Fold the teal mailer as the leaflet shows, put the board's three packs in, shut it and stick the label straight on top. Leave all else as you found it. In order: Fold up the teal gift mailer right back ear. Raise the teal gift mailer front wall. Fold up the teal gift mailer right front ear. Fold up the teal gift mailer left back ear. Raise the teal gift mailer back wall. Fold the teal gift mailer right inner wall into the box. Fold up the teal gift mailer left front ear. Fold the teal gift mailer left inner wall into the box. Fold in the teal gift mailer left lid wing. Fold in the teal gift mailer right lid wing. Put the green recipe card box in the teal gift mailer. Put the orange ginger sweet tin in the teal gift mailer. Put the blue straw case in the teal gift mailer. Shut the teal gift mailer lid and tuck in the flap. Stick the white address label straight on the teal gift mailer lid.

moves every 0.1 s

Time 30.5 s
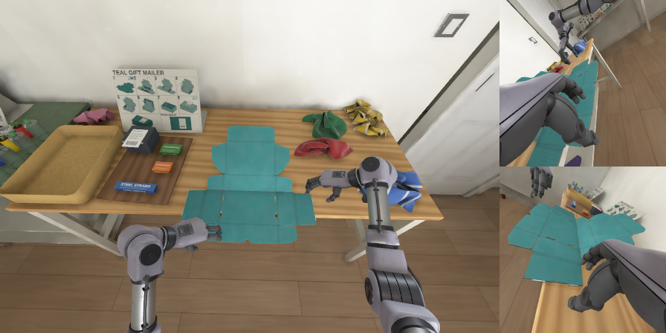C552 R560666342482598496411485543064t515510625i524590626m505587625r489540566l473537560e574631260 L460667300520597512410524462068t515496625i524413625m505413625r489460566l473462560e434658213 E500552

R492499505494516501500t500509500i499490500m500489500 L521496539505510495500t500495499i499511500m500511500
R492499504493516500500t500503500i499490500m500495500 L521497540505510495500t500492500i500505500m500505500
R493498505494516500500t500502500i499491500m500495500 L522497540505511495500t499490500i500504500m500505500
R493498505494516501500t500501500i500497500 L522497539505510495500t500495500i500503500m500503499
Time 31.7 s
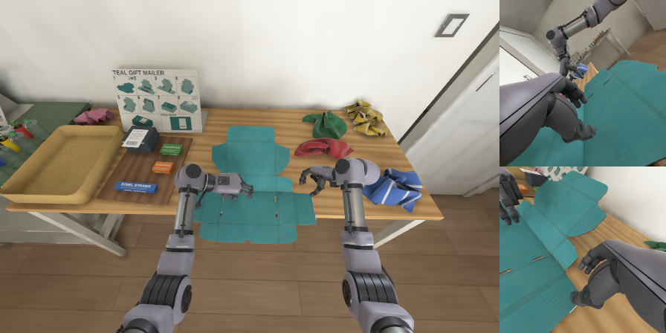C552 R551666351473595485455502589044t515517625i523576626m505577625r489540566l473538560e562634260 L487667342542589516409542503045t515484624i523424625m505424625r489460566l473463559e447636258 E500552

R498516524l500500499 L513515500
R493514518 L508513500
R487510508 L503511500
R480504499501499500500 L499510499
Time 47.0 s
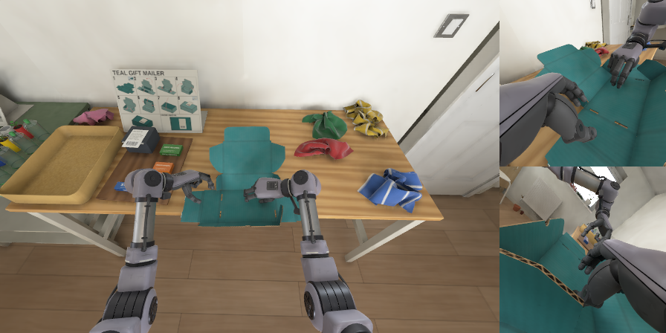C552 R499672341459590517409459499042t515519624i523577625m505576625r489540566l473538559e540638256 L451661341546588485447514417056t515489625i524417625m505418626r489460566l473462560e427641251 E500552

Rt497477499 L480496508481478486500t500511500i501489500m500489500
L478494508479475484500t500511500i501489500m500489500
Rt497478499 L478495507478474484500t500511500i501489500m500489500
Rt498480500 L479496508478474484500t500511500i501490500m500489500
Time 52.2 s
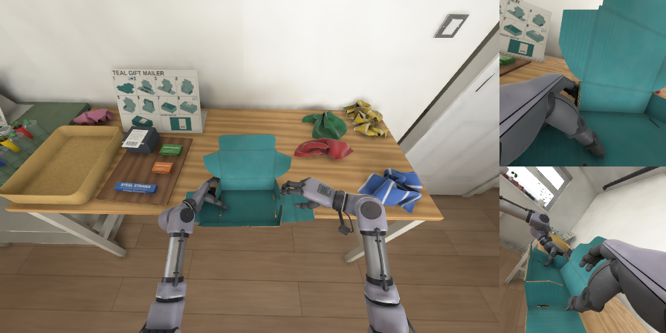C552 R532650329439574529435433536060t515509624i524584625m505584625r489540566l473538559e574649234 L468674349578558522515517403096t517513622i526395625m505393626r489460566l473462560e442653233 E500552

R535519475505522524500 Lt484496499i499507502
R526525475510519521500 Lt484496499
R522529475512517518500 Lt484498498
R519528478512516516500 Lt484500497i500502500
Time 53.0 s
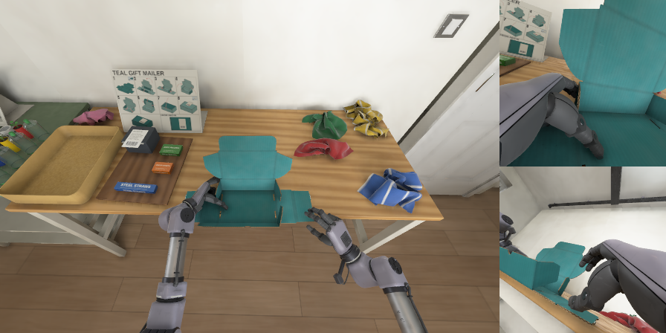C552 R547664316435535568483407532060t515509624i524584625m505584625r489540566l473538559e592649201 L468674349578558523515518403096t516513622i525400626m505393626r489460566l473462560e443653233 E500552

Lt484501497
Li500504501
hold
hold
Li500504501
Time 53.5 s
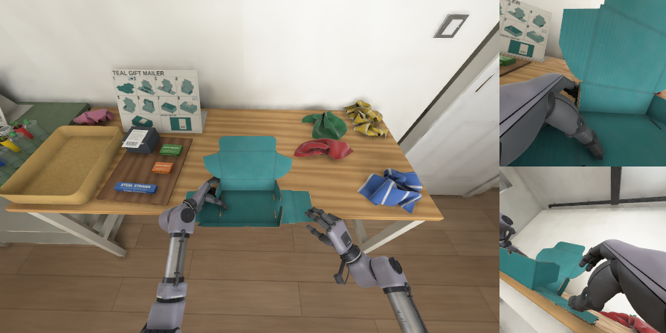C552 R547664316435535568483407532060t515509624i524584625m505584625r489540566l473538559e592649201 L468674349578558523515518403096t516513621i525401626m505393626r489460566l473462560e443653233 E500552

hold
Li500504501
Li500504501
hold
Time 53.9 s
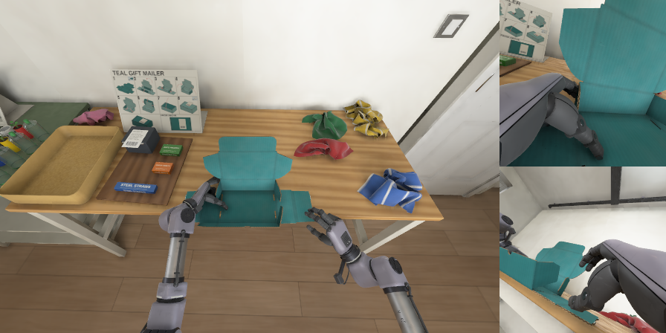C552 R547664316435535568483407532060t515509624i524584625m505584625r489540566l473538559e592649201 L468674349578558523515518403096t516513621i525401626m505393626r489460566l473462560e443653233 E500552

Li500504501
hold
hold
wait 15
R501514497
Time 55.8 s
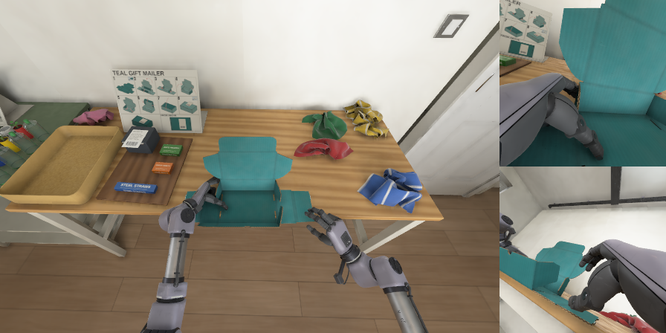C552 R547664316435535568483407532060t515509624i524584625m505584625r489540566l473538559e592649201 L468674349578558523516518403096t516513621i525402626m505393626r489460566l473462560e443653233 E500552

R503526497500501500500
R503528505
R503522514
R501508518
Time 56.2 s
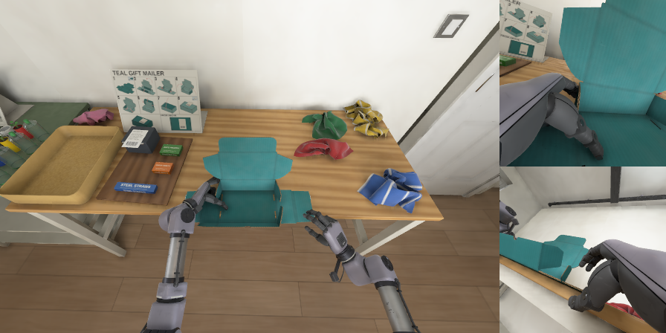C552 R548675319436534568484407531060t515509624i524584625m505584625r489540566l473538559e587651206 L468674349578558523515518403096t516513621i525402626m505393626r489460566l473462560e443653233 E500552

R500494516499501501500
R498479510498502503500
R496468505496503506500
R493463502494505509500
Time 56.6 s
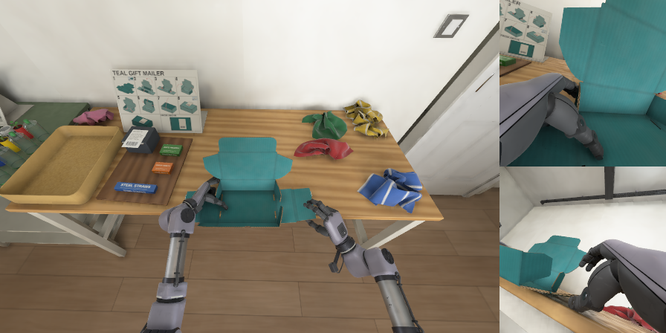C552 R547666325436533569489407535061t515509624i524584625m505584625r489540566l473538559e587651208 L468674349578558523515518403096t516513621i525402626m505393626r489460566l473462560e443653233 E500552

R489464502493506511500
R484467503493506514500 Li500502501
R481474503492506515500t501502500
R482483502492505513500t501503500 Li500503500
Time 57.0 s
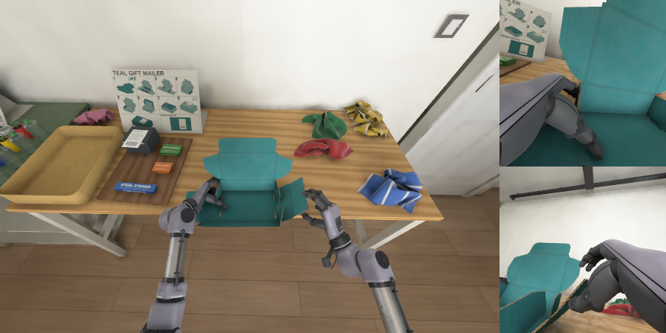C552 R540651327436529571512413547062t514508624i524584625m505584625r489540566l473538559e583653203 L468674349578558523515518403096t516513621i525400626m505393626r489460566l473462560e443653233 E500552

R485491501492504511500 Li500504500
R486494501493503510500 Li500502500
R485496501493503510500 Li500499499
R484505502489504513500t502503500 Li500497499
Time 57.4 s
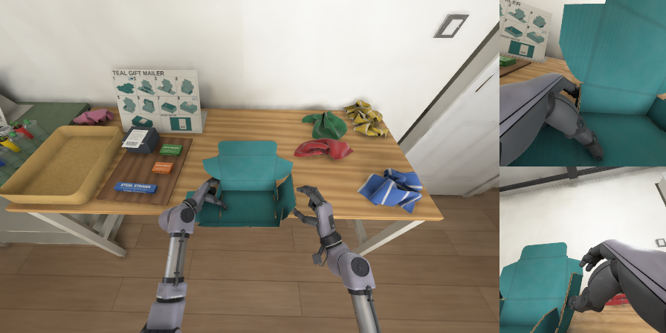C552 R534649328435527571528422555060t514509624i524584625m505584625r489540566l473538559e568658200 L468674349578558523515518403096t515514621i525402627m505393626r489460566l473462560e443653233 E500552

R482515500487504514500t502503501 Li500495498
R487525496489503511500 Li501494498
R496532492494501506500t501499501 Li501494498
R502533486497500503500t501497500 Lt485500498i501494498
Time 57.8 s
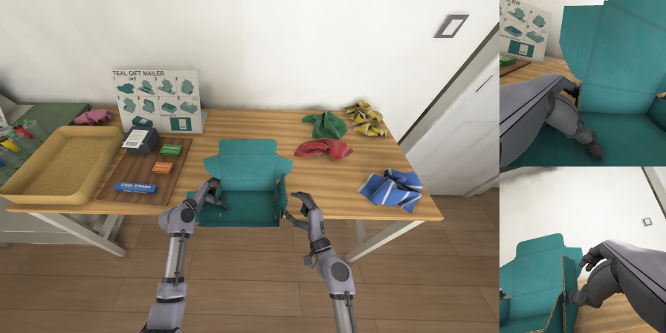C552 R530659326433526570540434564054t517515625i524584625m505584625r489540566l473538559e554659197 L468674349578558523515518403096t515514621i526398626m505393626r489460566l473462560e443653233 E500552

R503532481497499501500t498492500 Li501494498
R503522483t499494499 Li501495498
R503516487499498500500t499495500 Li500496498
R502509492t499499500
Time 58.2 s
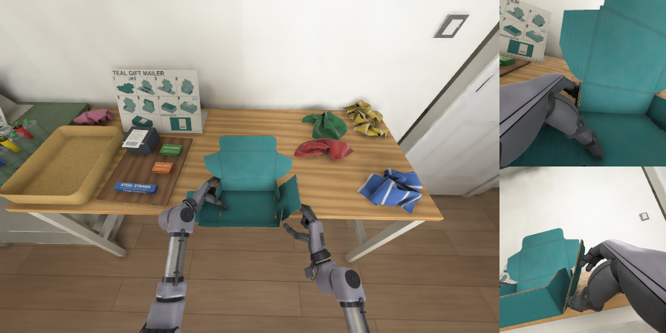C552 R532667321432527568539436566062t515508624i524585625m505584625r489540566l473538559e563658193 L468674349578559522515517403096t515513621i526394624m505393626r489460566l473462560e442653233 E500552

hold
hold
Rt500501500
R499501498i500499500 Lt492494501i500501500m500502500
R495501495499500502500 Lt498490503m500505500
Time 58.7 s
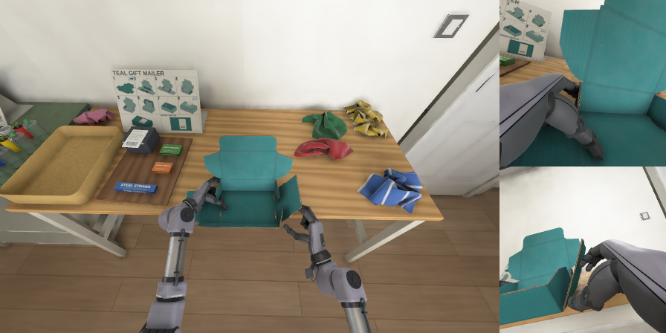C552 R531668320432527568539436566061t515509625i524585625m505584625r489540566l473538559e564658192 L468674349578559522515517403096t516513621i526395625m505394626r489460566l473462560e442653233 E500552

R490500491499500503500 L500509495t499487503m500509500
R484498488499499504500 L500508495t498484503m500510500
R482495488499498504500 L501507496m500511500
R484490495500497500500 L501506496t496491503m500504500
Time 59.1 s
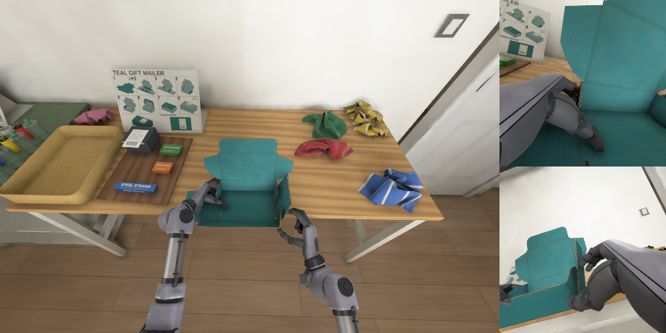C552 R524666316429525566542439568061t515509625i524585625m505584625r489540566l473538559e557658188 L467674348578559522514518403088t521505625i526397625m505407626r489460566l473462560e442653232 E500552

R487485502501495495500 L502507495t495502501i500499500m500505500
R492484509501494491500 Lt493499500i500501501m500501500r500500499l500500499
R494487512500493490500 L503507496t494492502i500505502m500505500r500500497l500500497
R495492514499492490500 Lt494484502i499510502m500507499
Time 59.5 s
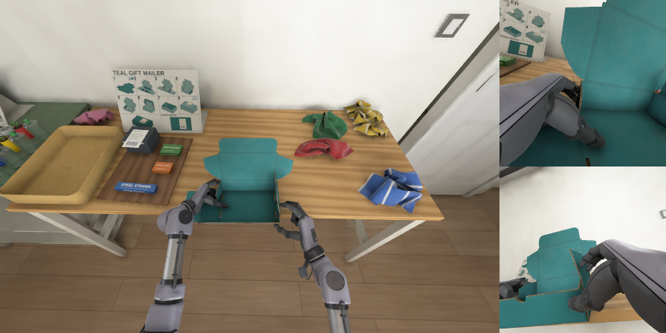C552 R520660320426533559527434570062t514507625i524584625m505584625r489540566l473538559e549659192 L467674347578559522514518403083t522501626i526397625m505411626r489460565l473462558e442653232 E500552

R496497515498492490500t501504500i500497500m500498500 L503507495t494483502i499510503m500508499r500500497l500500497
R497499513497494491500t501508500i500496500m500496500r500500498l500500499 Lt494483500i499511502m500507499r500500497l500500498
R497500509498495493500r500500497l500500498 Lt494488499i499509501r500500497l500500498
R498501505t501508500i500496500m500497500r500500497l500500497 L503507496t494491499m500506499r500500497l500500498
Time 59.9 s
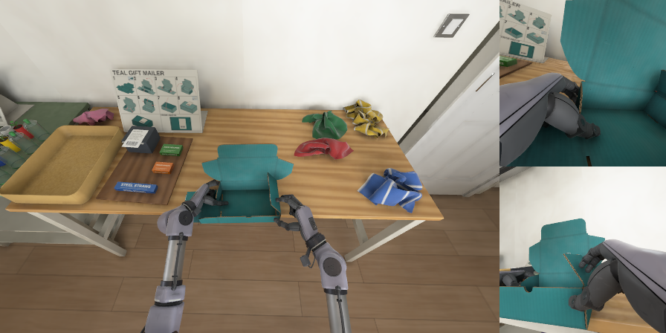C552 R519660324426542552514434574057t514510625i524582625m505581625r489540564l473538558e549659200 L467674347578559523514519403063t521487627i525404627m505414625r489460561l473462556e442653231 E500552

R499501502t501508500i500496500m500497500r500500497 Lt495493498i500508500m500508499r500500497l500500498
Ri500496500r500500497l500500498 Lt495494498i500508500m500509499l500499498
Rt501505500m500499500r500500497l500501498 Lt495494498i499509500m500510499r500499497l500499498
Rt501503500i500498500m500501500r500501498 Lt496492498i499513499m500517499l500499498
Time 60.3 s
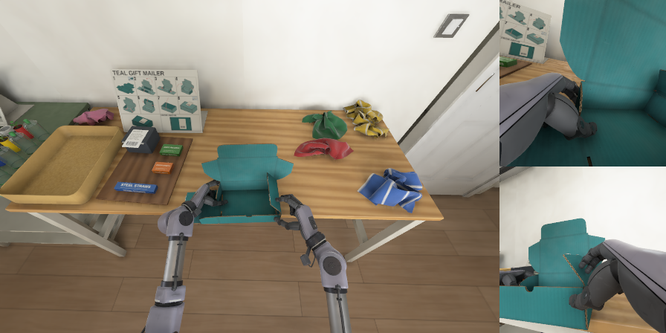C552 R519660324426543551513434574053t514511625i524581625m505579625r489540560l473538555e549659201 L467674347577559524514520403051t519480625i524411626m505415625r488459557l473461553e442654231 E500552

Rt501502500 Lt496498499i499509499m500514499l500499498
R498502500498498499500t501507500i500496500m500499500r500500501l500500501 Lt497504499i500505499m500511499r500499499
R497504501496495497500t501508499m500498500r500500502 Lt497508501i500499500m500507500r500498499l500499499
R497506503494491495500i500495500m500497500 Lt497510501m500506500r500499501l500500501
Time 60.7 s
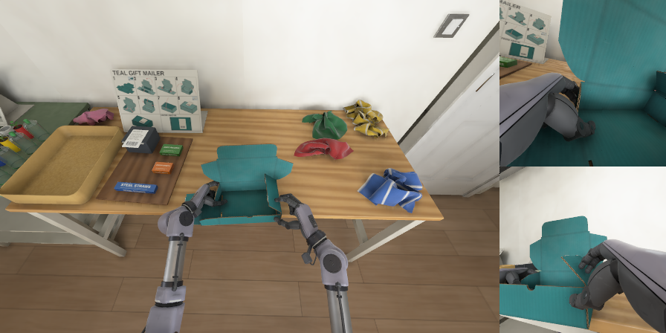C552 R519660325425546548509436576052t514513625i523579625m505579625r489541561l473538555e550659203 L467675347577559524514521403045t518478623i524416625m505419625r488458556l472460551e442654231 E500552

R496510505491487494500r500500502l500500501 Lt497511501i500498500m500505500r500500502l500500502
R494512505488485492500 Lr500501504l500501503
R494513504486486490500 Lt496512501m500504500r500501504l500501503
R494512502487488488500 Li500499500l500501503
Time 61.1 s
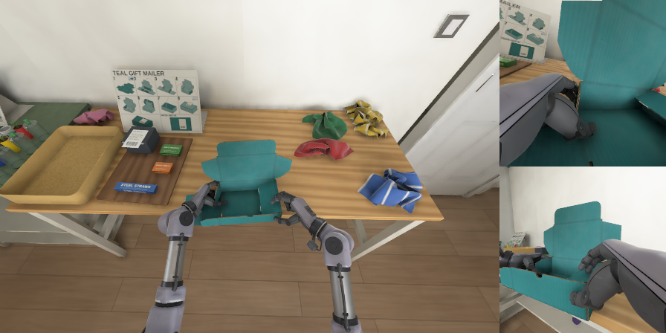C552 R517663326425562522484450585046t516517624i523576625m505580625r489541563l473538556e553658213 L468675347577559524514521403049t519480624i524414625m505420626r488458560l473461554e442654230 E500552

R496512500489488486500t499504500 Lr500501503
R498511499491489485500t499507500i500496500m500492499r500500499 Lt496511500i500499500l500500502
R499508498493490483500t500508500l500500499 Lm500503499r500501502l500500502
R499507498495493484500t499509499i500495500m500490499r500500498
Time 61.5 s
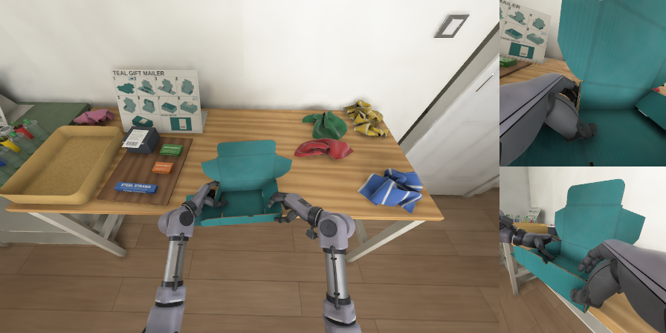C552 R516666326436577505464464586040t517521624i523573625m505579625r489541562l473538556e550656224 L468675347577559524514520403050t519482624i524413625m505420626r489459563l473462556e442654231 E500552

R499505498497495487500t499510498i500495499m500490498r500501498l500500498 Lr500500501
R500504498498497491500m500490498r500500497l500500498 Lr500500501
Rt498505499m500493499r500501497l500501498 Ll500500501
Rt497502500i500501501m500495500l500501498 Lr500500501
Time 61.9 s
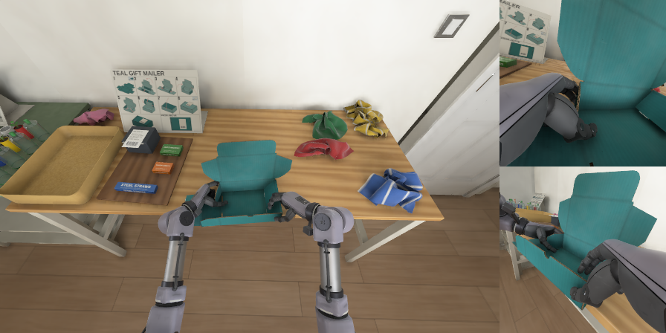C552 R516667325447585501457472586033t518523624i522568624m505575625r488542558l472539553e545655227 L468675347577559524514520403051t519482624i524413625m505420625r489460564l473462558e442654231 E500552

Rt497500500i500502501
Rt497498500i500503501m500497500r500500501l500500501
R501503497500496499500r500499502l500499502
R503503497500492497500t497498500i500502500r500499503l500499503
R505502496501488495500t498500501i500500499m500496500r500499504
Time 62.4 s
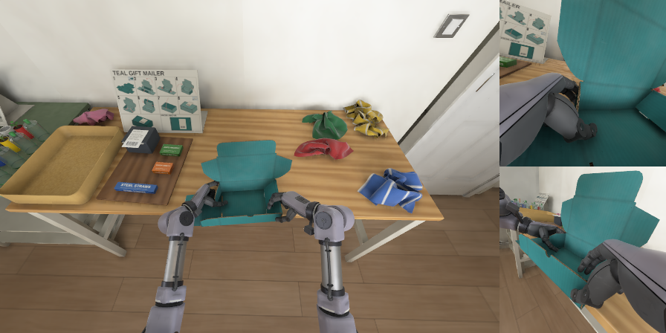C552 R517667325448585499454472584037t516521624i523571625m505576626r488541559l473539554e546654229 L468675347577559524514520403051t519482624i524413625m505420625r489460564l473462558e442654231 E500552

R506501496502483494500l500499502
R506500497503481493500t500501500r500500503
R505500499504482491500i500500501l500500502
R503499499505485491500r500500502
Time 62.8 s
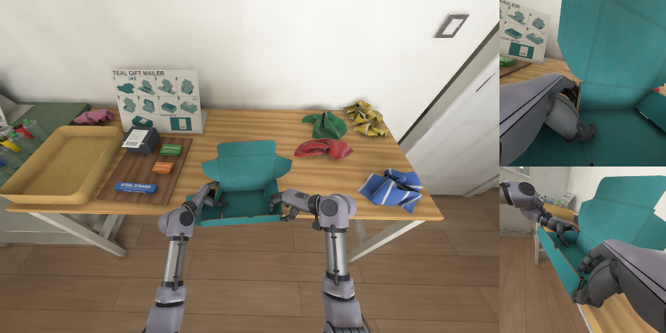C552 R519667325459591491430475567039t516520625i523571625m505578627r489540563l473538557e550651237 L468675347577559524514520403051t519483624i524413625m505421625r489460564l473462558e442654231 E500552

R502499499504488493500
R503500500502493496500
hold
R502501499
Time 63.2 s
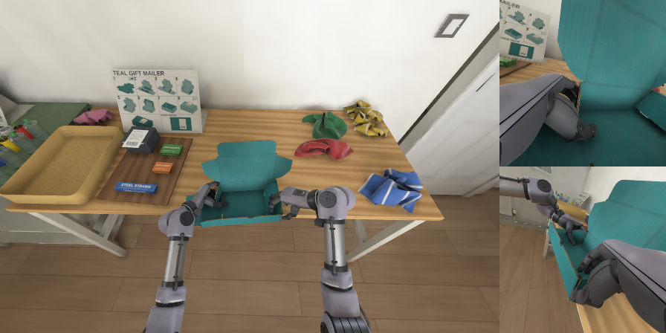C552 R520666325466594490421477557039t516520624i523571626m505577627r489540564l473538558e549649241 L468675347577559524514520403051t520483624i524413625m505421625r489460564l473462558e443654231 E500552

Rt499500500r500500501
hold
R501501500501497498500t500506499i500498499m500491497
R500501501502492496500t501515497i500494498m500488496r500501498l500500499
R498501503504487493500t502523494i499490497m500484495r500500497l500500498
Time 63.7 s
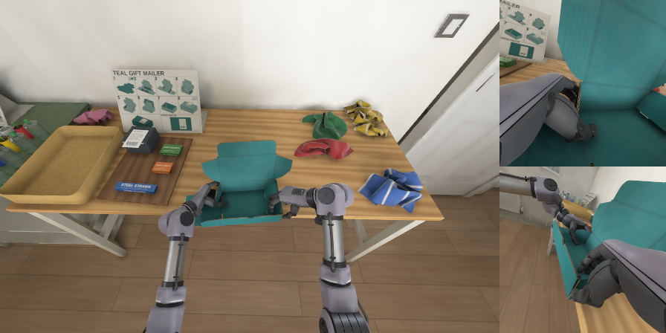C552 R520666325471595490416479549032t515524624i522567624m505574625r489541564l473538557e548648243 L468675347577559524514520403051t520483624i524413625m505421625r489460564l473462558e443654231 E500552

R497501505506482491500r500500497
R495501505509479490500t502517496m500488497r500500497l500500498
R494501505512479490500t501511498i500500501m500493499r500500497l500500498
R493502504515479491500t500506499i500503502m500497500l500500498
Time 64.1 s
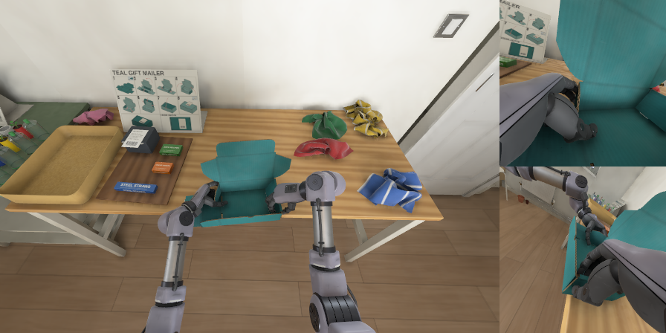C552 R520667327486599496403487523021t516528623i522561623m505566624r489541560l473538555e543643250 L468675347577559524514520403051t520483624i524413625m505421625r489460564l473462558e442654231 E500552

R493503504516480492500t499503500i500504502m500501501r500501497l500501498
R494504503515483493500t498502500i500504501m500503501l500501498
R496503503512487495500t498501499m500504501
R497503501507492497500t498501499i500502500m500501500r500500501l500500501
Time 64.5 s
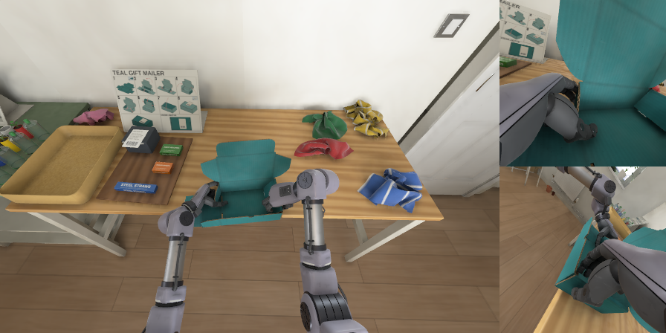C552 R518668330495599516400496494029t515524624i522567625m505569625r488542558l472539553e537642251 L468675347577559524514520403051t520483624i524413625m505421625r489460564l473462558e442654231 E500552

R498502500503496499500t499501500i500502500r500500502
Rt499501500r500499503l500499503
Rm500501500r500499503
Rt500501500r500499503l500499502
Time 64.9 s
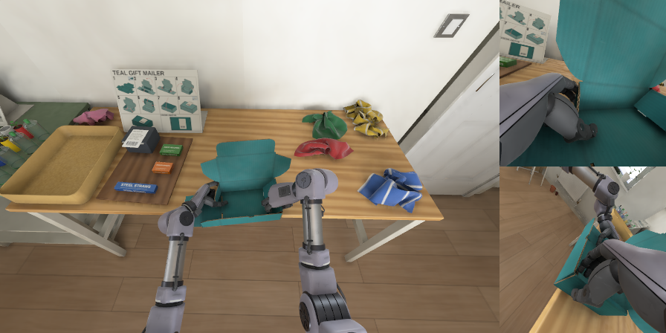C552 R518668330495598517400496492031t515522624i522569625m505569625r489540561l473538555e537642251 L468675347577559524514520403051t520483624i524413625m505421625r489460564l473462558e442654231 E500552

Rt500502500r500500503l500500502
R500502499t501513497i499494499m500495498r500500501l500500501
R500503499502500500500t502528492i499487497m500488496r500501499l500500499
R501505500504500500500t504540484i498481494m500482493r500500497l500500498
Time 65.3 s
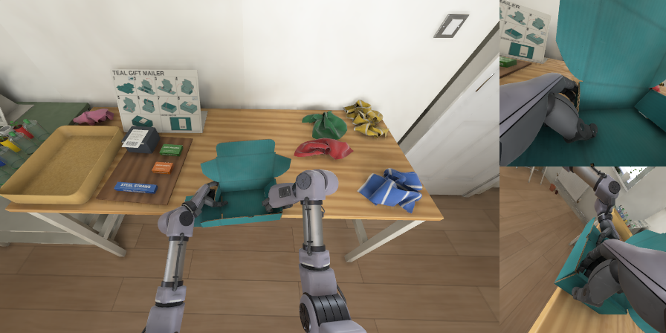C552 R519668330496598519400497492021t515527623i522563624m505562623r489541562l473538556e537642250 L468675347577559524514520403051t520483624i524413625m505421625r489460564l473462558e442654231 E500552

R500506500505500501500t504538484i499483494l500500498
R497506499504500501500t504536484i499484495m500488496r500500497l500500498
R498508500504500501500t504535484m500487495r500501497l500501498
R498508500l500501498
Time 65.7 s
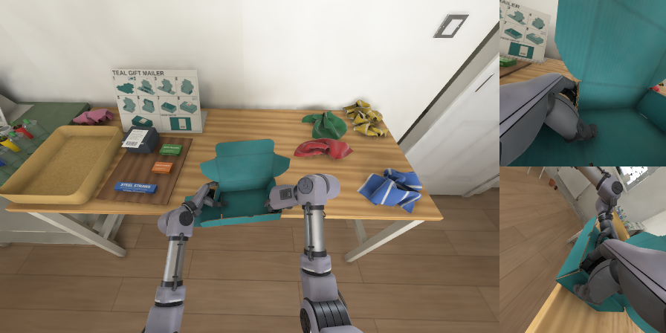C552 R519669331494596526400496492015t515531623i522560624m505560623r488541558l473539553e537644248 L468675347577559523514520403052t520483624i524413625m505421625r489460564l473462558e442654231 E500552

R499508500i499485494r500501498l500501498
R499508500
R500508500
Rr500501499l500501499
R501508500
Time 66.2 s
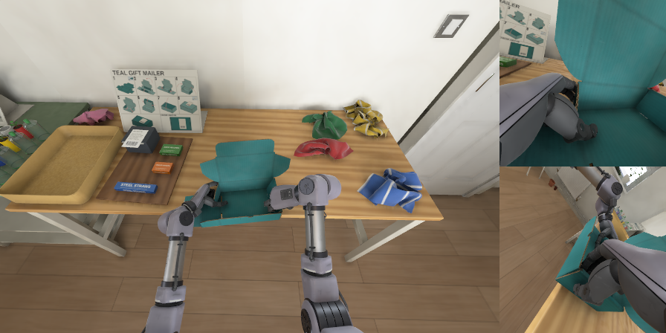C552 R519669331494596526400496492015t515531623i522561624m505561623r488542557l472539552e538644247 L468675347577559523514520403052t520484624i524413625m505421625r489460564l473462558e442654231 E500552

hold
R501508500500501499500
R501507500500501500500
R502507500501501501500
